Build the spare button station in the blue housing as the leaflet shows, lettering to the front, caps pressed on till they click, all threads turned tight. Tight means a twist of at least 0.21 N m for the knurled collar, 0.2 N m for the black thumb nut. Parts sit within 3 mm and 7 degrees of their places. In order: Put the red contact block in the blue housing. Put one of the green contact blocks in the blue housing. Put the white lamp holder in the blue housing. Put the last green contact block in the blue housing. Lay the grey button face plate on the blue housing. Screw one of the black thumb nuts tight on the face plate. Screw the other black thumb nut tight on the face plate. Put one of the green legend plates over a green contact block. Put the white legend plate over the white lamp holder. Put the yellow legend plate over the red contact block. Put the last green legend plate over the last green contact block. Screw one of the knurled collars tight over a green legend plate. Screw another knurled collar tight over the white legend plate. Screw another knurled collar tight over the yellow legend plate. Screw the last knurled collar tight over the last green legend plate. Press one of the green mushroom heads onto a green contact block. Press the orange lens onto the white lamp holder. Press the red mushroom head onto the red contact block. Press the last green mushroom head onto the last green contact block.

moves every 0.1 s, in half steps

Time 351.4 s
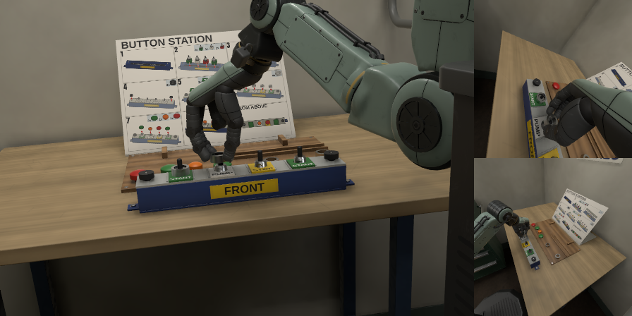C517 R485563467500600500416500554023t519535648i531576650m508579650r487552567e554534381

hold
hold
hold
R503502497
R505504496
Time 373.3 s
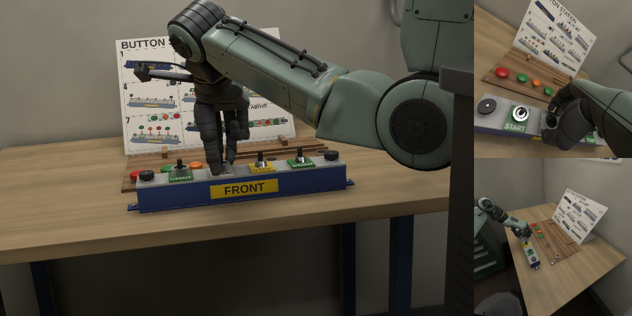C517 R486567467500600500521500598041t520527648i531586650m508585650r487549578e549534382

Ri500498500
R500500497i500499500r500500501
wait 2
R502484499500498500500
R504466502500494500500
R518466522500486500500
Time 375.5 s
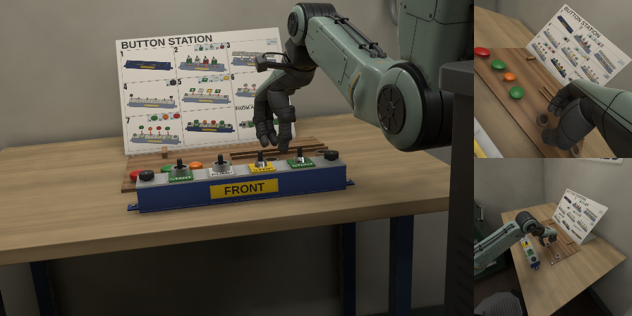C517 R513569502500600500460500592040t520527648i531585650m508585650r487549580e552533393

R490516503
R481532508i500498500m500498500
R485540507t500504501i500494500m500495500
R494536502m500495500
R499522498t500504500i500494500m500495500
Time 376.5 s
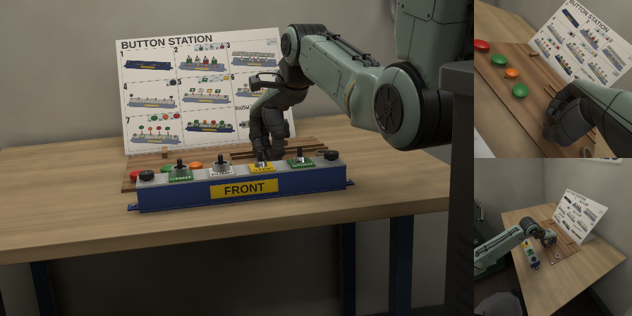C517 R510578504500600500460500592025t519532649i531575650m508577650r487549579e551532394

R502498496t502517495i499494498m500493497
R500486490502496499500i499493498r500500496
R496472480502490499500i499492498m499492498r500500497
R491458458500480500500t501514497r500500497
R488452438500472500500r500501497
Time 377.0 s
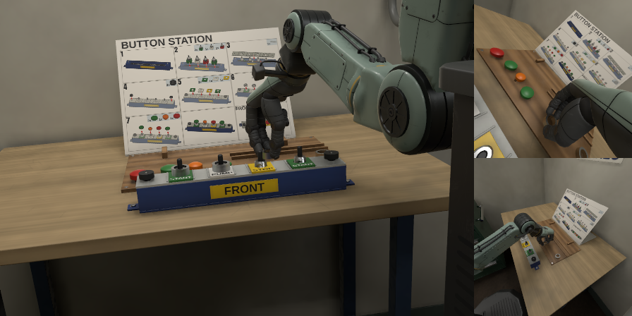C517 R508571497500600500450500587023t520534648i531575650m507577650r487549573e552533391

R486452423500466500500
R485452419498464501500r500501497
R484456420498464501500
R484462420498464501500t501515496r500501497
R486474426497464500500
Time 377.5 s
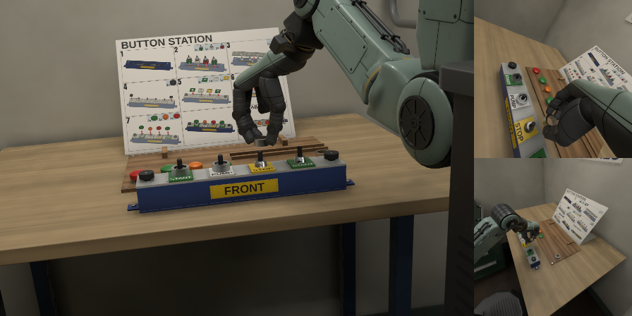C517 R505559476500600501424499566023t520534649i531575650m507576650r487551569e555534382

R488488435497468500500
R493510459498478501500
R498530481498490501500
R499528496
R500518497
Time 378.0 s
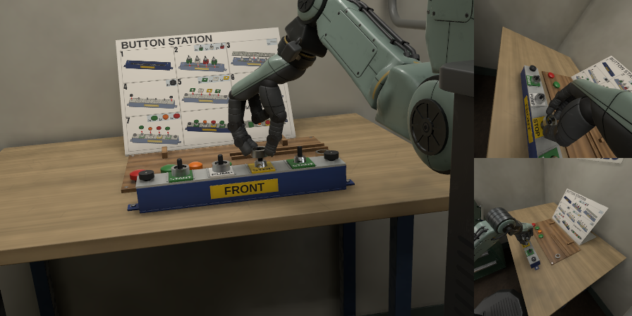C517 R503562469500600500416499555023t520534649i531575650m507576650r487551568e557534377

R500508497
hold
hold
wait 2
R500504497
R500508497
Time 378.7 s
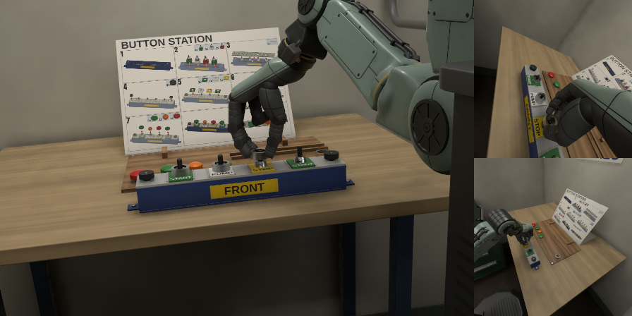C517 R503563469500600500416499555023t520534649i531575650m507576650r487551568e557534376

R500510497
R500510497
R500508497
R500508497
R500510497
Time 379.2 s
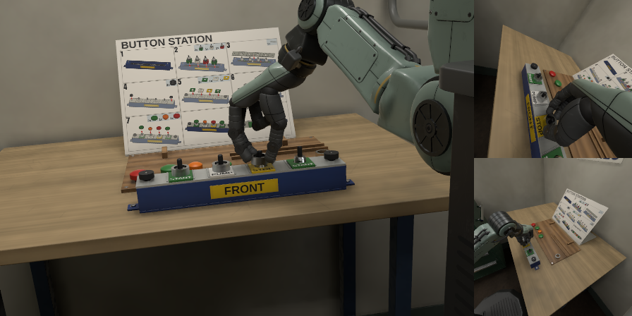C517 R503565469500600500416500555023t520534649i531575650m507576650r487551568e557534376

R499508498
hold
R500500497
hold
hold
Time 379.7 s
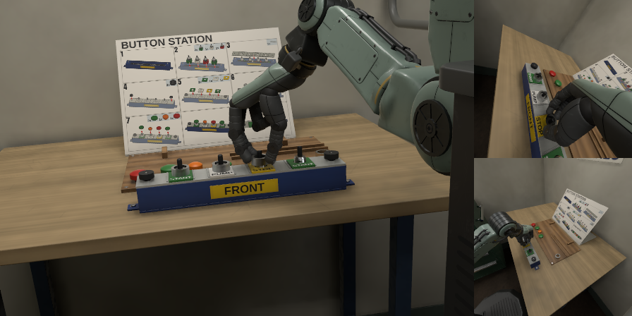C517 R503565469500600500416499555023t520534649i531575650m507576650r487551568e557534375

hold
hold
hold
R499502498500526500500
R500502497499552498500
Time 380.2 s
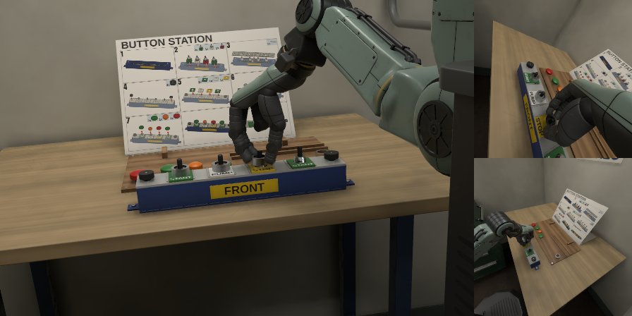C517 R503565469500600500425500566023t520534649i531575650m507576650r487551568e558534374

R499502496500560500500t500514496m501493497r500501499
R499502496503544500500t500507499i499497499m500497499
R500502497502520499500t501500500i500501500m500499500r500499500
Rt501499500m499500500r500499501
Rt501499500
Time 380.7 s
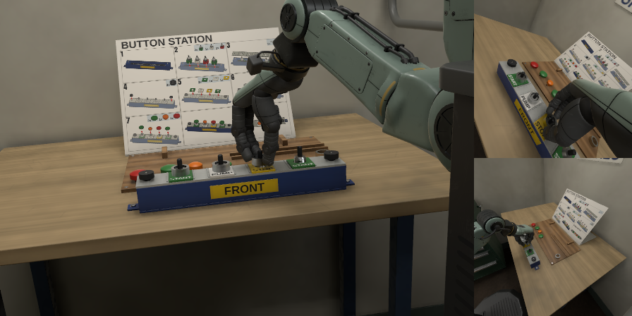C517 R503565469500600500444500583026t519532649i531576650m507578650r487551568e560534370

Ri500501500m500501500
Rt501499500i500502500m500501500
Rt501495500i500506500m500506500r500500501
Rt500493500i500509500m500509499r500498506
Rt500496500i500507500m501506499r500498507
Rt500499500m501502500r500498507
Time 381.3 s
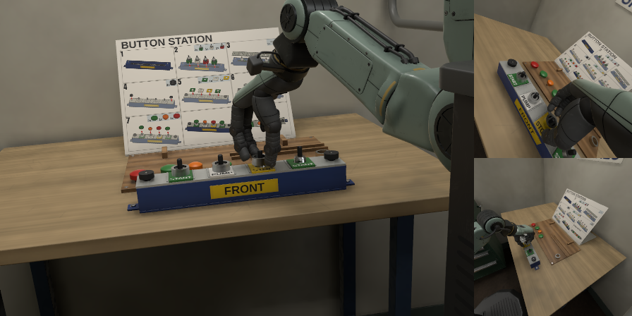C517 R503566469500600500444500583041t519526649i531585650m508586650r487549574e560534370

R500500497t500501500r500500505
Rm500499500r500500504
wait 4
R499502498
hold
hold
R500502500
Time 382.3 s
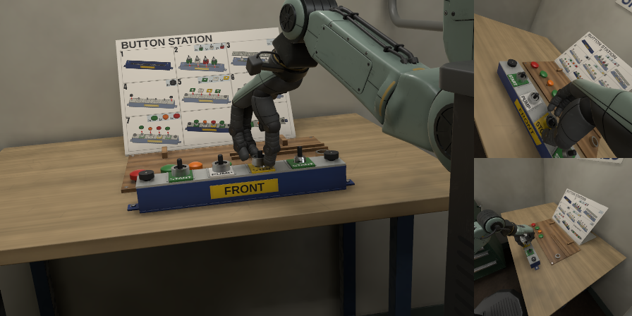C517 R503566469500600500444500583040t519527649i531586650m508585650r487548579e560534370

R498506517
R495508532
R490506516
R483502496
R477502491t500510499
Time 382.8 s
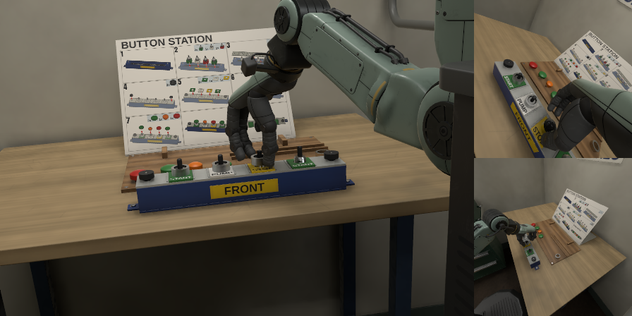C517 R501566472501600500444500583047t517520649i531586650m508585650r487548579e558534373

R472502497t503511499
R474502509t503513499
R477500516t503515498
R485500525t500516498
R496500529501500502500t497515497
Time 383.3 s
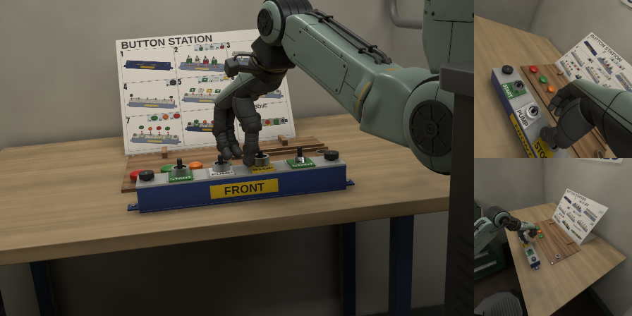C517 R495567475500600500444500583037t525530648i531586650m508585650r487548579e556534378

R509502526t495508498
R519500520t494504499
R525500508t495497501
R529502497t497494501
R527504486t497491502
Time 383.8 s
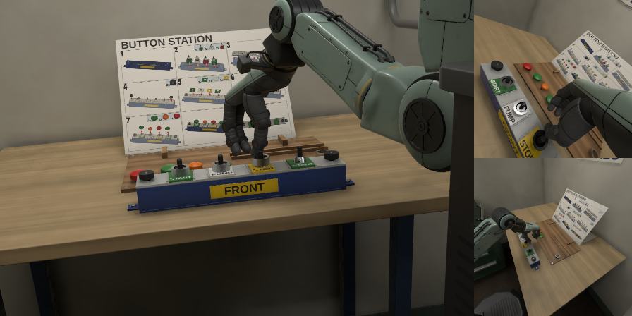C517 R500566479500600500444500583028t519539646i531586650m508585650r487548579e555534380

R522504477t498489502
R512504470t499485503
R502504465t502482503
R492504465t506480503
R482504468t510482503
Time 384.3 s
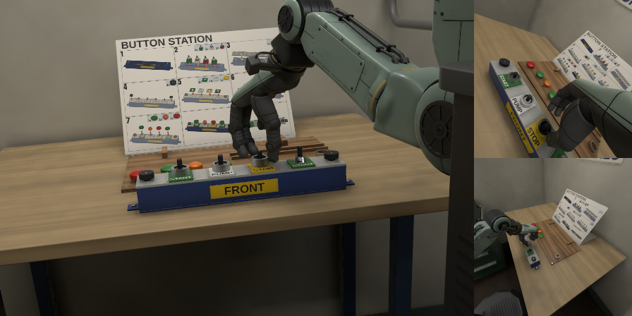C517 R502566474500600500444500583046t511521648i531586650m508585650r487548579e558534374

R472504479t514491502
R470504491t511500501
R475502505t507505500
R480500514t500508500
R488500520t497509499
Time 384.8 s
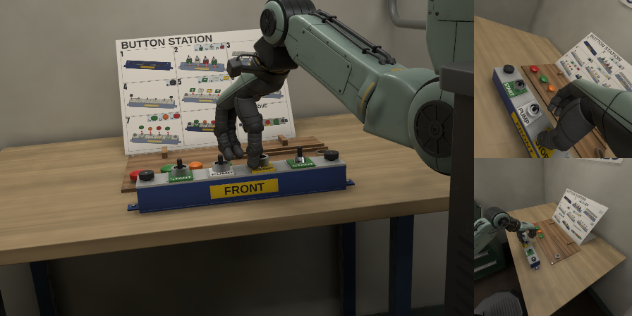C517 R495567474500600500444500583049t525518650i531586650m508585650r487548579e557534376

R496500524t495510499
R509500526t494511499
R519502523t493509499
R530502514t489508499
R535502502t487502499
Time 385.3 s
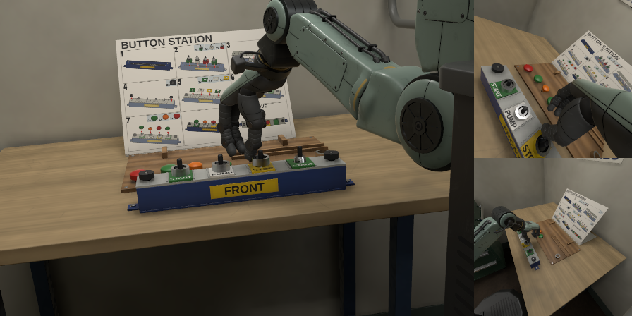C517 R498566480500600500445500583030t523537647i531586650m508585650r487548579e555534380

R533504486t489495500
R524504475t492492501
R512504470t496489501
R502504467t501486502
R493504469t504486502
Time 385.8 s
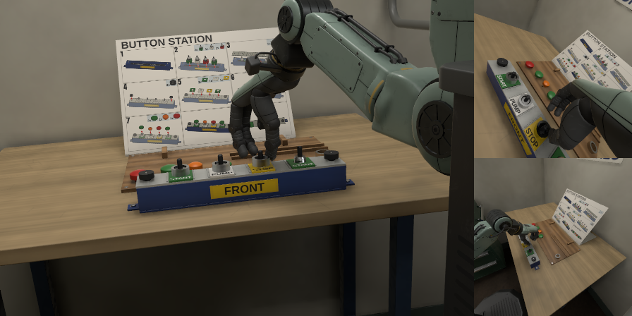C517 R503566475500600501444499583037t506530647i531586650m508585650r487548579e557534375

R484502471t508488502
R475502479t511494502
R471502490t514500502
R473502504t514506501
R476502515t511511500
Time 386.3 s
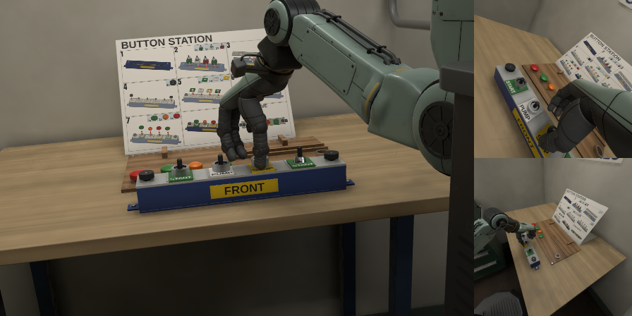C517 R497567473500600500444500583051t522516650i531586650m508585650r487548579e558534375

R485500523t506513499
R495500525t501513499
R507500525t497510499
R518500522t495507499
R527502511t493503500
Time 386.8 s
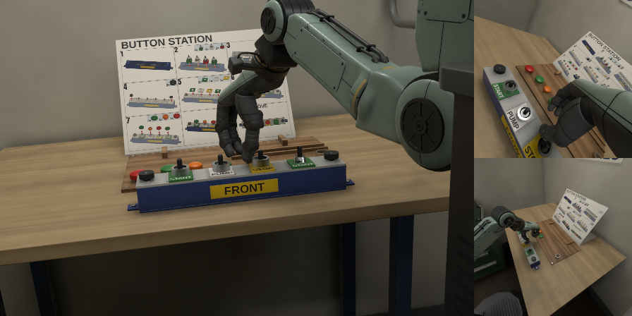C517 R497566479500600500444500583034t528533648i531586650m508585650r487548579e555534380

R534502498t491499500
R543504486t490495501
R548504479t491490501
R533504481t493484503
R513504487t497485502
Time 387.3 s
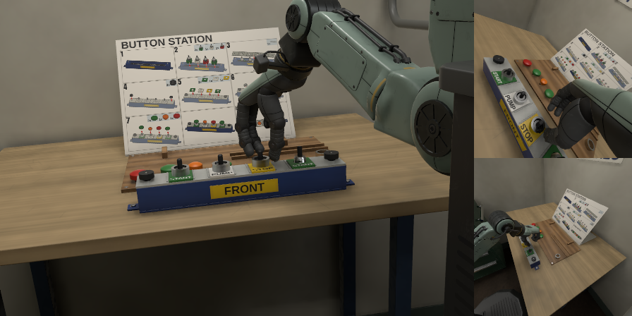C517 R506566477499600500444499583039t516528649i531586650m508585650r487548579e557534376

Rt502496501
Rt504501500
hold
hold
hold
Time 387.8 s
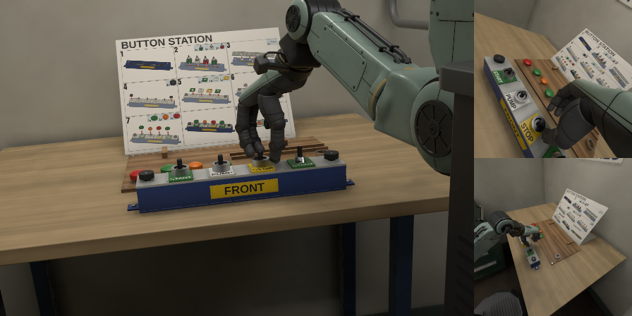C517 R506567477500600500444500583040t519527649i531586650m508585650r487548579e557534375

R502500499
R502500499
hold
hold
R499500496
R494502492
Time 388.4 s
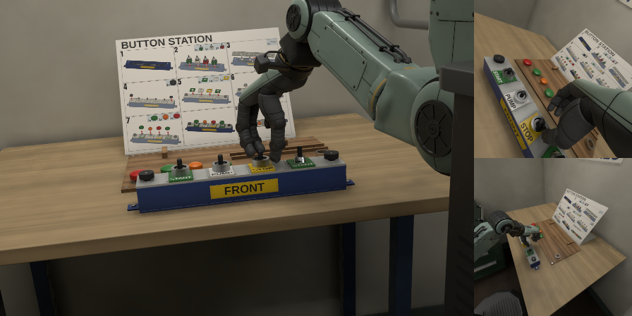C517 R506566477500600500444500583040t519527649i531586650m508585650r487548579e557534375

R491502492
R491502492
R490500490
R490500490
R490502488t505501500
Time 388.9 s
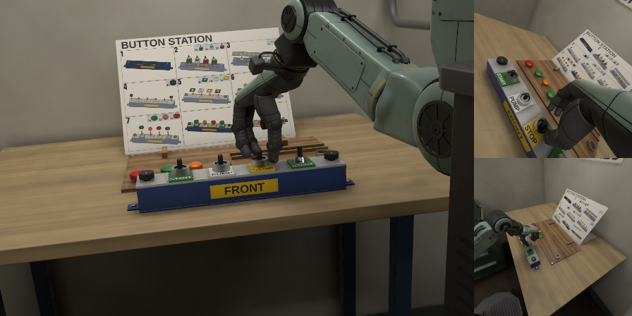C517 R504566476500600500444500583041t515526649i531586650m508585650r487548579e557534375

R491502486t507501500
R492500484t509502500
R489500486t510503500
R487502487t510505500
R487502490t510508500
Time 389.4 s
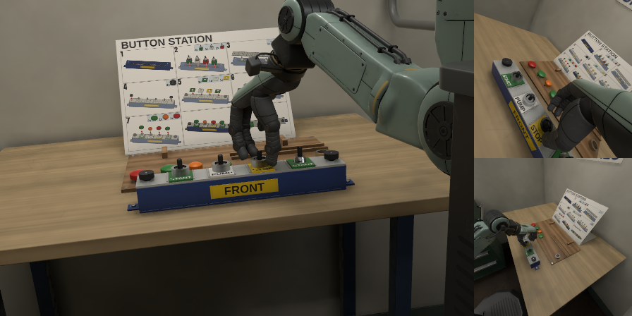C517 R502566473500600500444500583046t518521649i531586650m508585650r487548579e558534373

R485500494t508510499
R483500496t506511499
R485500497t503512499
R487500500t500512498
R488500502t498510498
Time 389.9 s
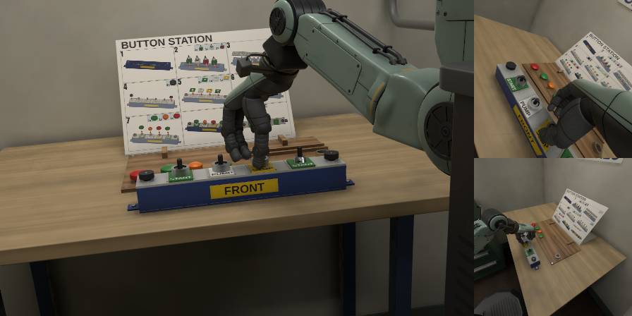C517 R499566471500600500444500583041t526526649i531586650m508585650r487548579e558534373

R488500502t497509498
R488500505t495508499
R489500506t494506499
R492500509t494505499
R494500508t494503499
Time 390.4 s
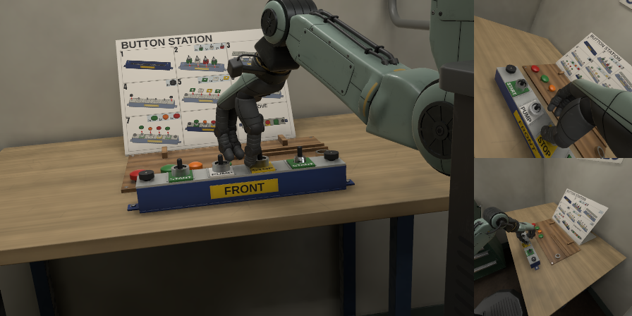C517 R496566472500600500444500583036t524531648i531586650m508585650r487548579e557534375

R495500509t493502499
R497500513t493501500
R497500513t493500500
R500500513t492499500
R503502513
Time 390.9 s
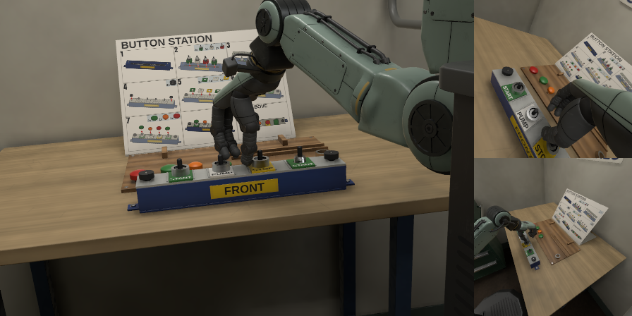C517 R494566475500600500444500583037t521530649i531586650m508585650r487548579e556534378

R505502512t492499499
R506500511t492498499
R507500512t492496500
R509500511t493495500
R511502507t495494500
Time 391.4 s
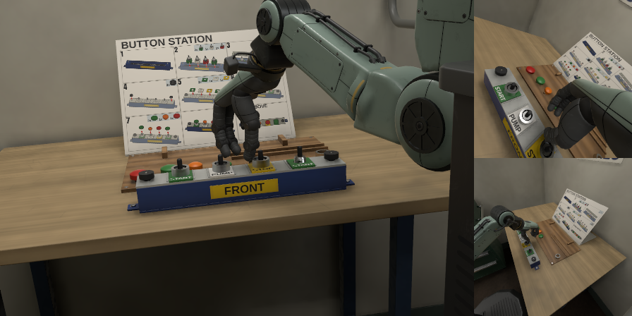C517 R495566478500600500444500583036t516531648i531586650m508585650r487548579e555534381

R511502504t497494501
R511502504t498493501
R514502504t499492501
R515504503t499492501
R516504500t499491501
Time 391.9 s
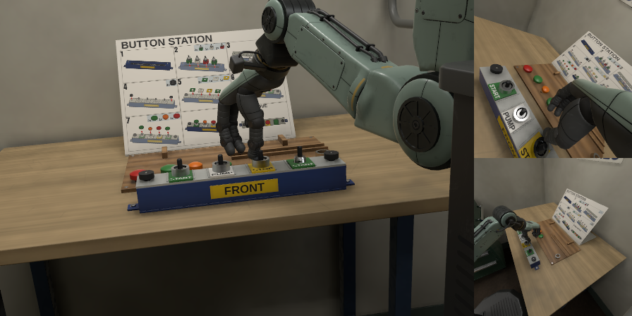C517 R497566480500600500444500583037t518530648i531586650m508585650r487548579e554534381

R516504497
R516504495t497490501
R516504492t496489501
R517504489t496487501
R518504488t495485501
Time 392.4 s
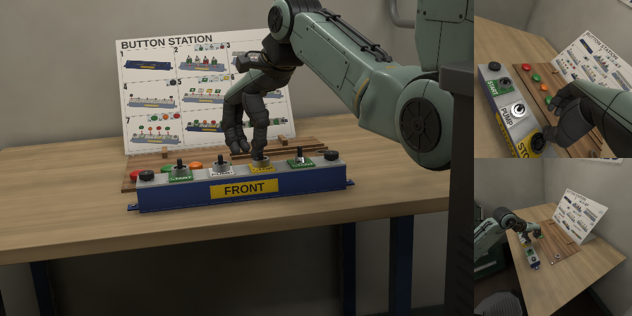C517 R499566481499600500444499583033t521534648i531586650m508585650r487548579e555534380

R500500497500500500500t495483501
Rt494480502
Rt496482502
Rt498483501
R506500492t498483501
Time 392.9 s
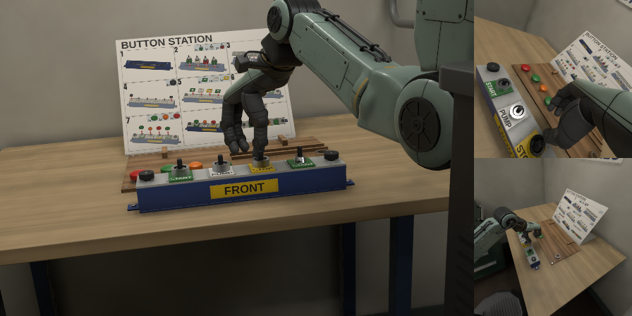C517 R498566481499600501445499583038t518529648i531586650m508585650r487548579e555534381

hold
Rt499483501
R503500497t499482501
R503500503
R516500497
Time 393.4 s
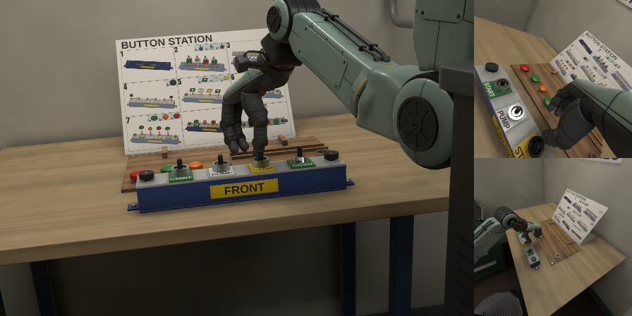C517 R498566482499600501445499583042t519525649i531586650m508585650r487548579e554534382

R532500489
R539502478
R537502470t498488501
R525500464t501502500
R515502465t502512500
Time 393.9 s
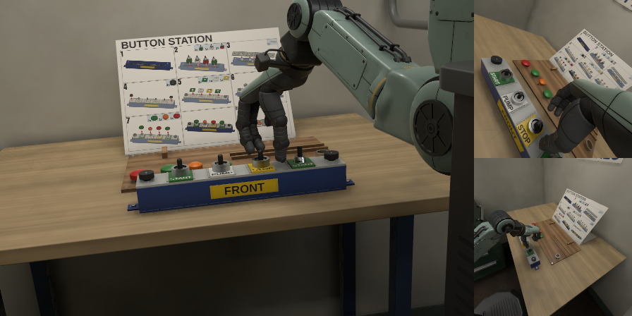C517 R507565477499600501445499583054t517513650i531586650m508585650r487548579e557534375

R504504463t502513499
R495502463500498500500t501504499i499501500m500502500
R486500465500486500500t501502499i499502500
R477502469500472500500i500502500m500502500
R482502484500464500500
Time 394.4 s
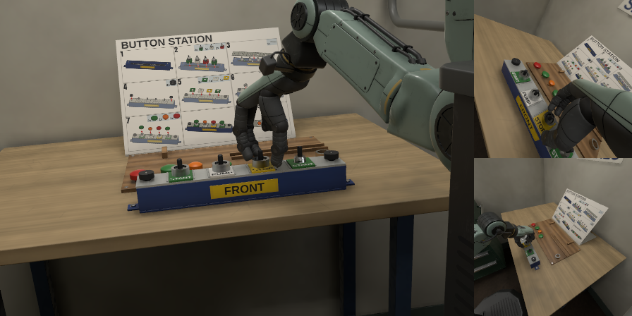C517 R504566468499600501436499577045t520524648i531587650m508587650r487548579e560534369

R493502495500460500500
R500502500498460501500
R502500499498464501500
R502500499500476500500
hold
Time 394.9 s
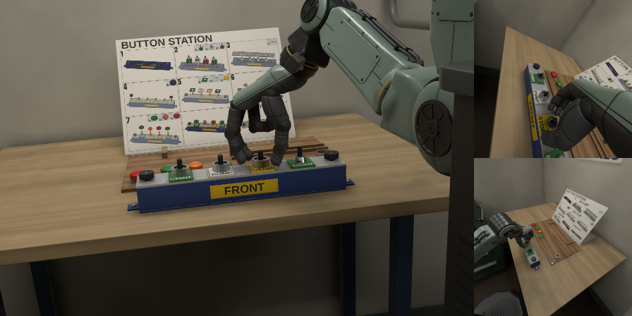C517 R504566468499600501414499551045t520524648i531588650m508588650r487548579e557534375

hold
hold
hold
hold
R499502498
hold
